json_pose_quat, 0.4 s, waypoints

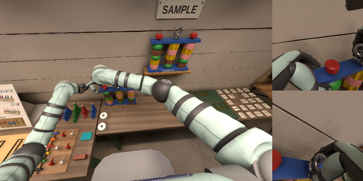R 537 70 199, 4 -2 -100, 82 -58 5, 18, tips 10 21 104, 20 51 105, 5 52 105. L 536 186 179, 0 -70 -72, -100 0 0, 46, tips 13 -10 105, 18 -69 105, 4 -69 105. Base. Head -6 46. Camera 90 -5 633, 67 -7 -74, -10 -99 1
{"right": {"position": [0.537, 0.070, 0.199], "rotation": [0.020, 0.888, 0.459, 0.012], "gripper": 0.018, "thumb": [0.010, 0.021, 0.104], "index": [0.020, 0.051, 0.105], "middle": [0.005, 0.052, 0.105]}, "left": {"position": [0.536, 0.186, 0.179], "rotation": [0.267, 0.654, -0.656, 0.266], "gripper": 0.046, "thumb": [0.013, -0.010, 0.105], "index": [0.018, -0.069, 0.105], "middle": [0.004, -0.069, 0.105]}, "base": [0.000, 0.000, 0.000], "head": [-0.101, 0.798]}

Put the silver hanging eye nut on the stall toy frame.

{"right": {"position": [0.537, 0.070, 0.198], "rotation": [0.021, 0.899, 0.438, 0.012], "gripper": 0.020, "thumb": [0.011, 0.020, 0.104], "index": [0.021, 0.053, 0.105], "middle": [0.005, 0.053, 0.105]}, "left": {"middle": [0.003, -0.068, 0.105]}}
